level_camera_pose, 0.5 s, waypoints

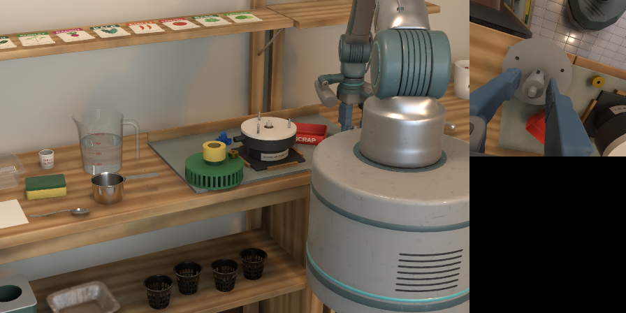R 318 811 1965, -1 100 0, -90 0 -44, 47. Base. Camera 867, 1 41 91, 100 -2 0
R579703741499600500410500456047 B500500500

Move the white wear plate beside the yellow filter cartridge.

R578690740500600504414501450031
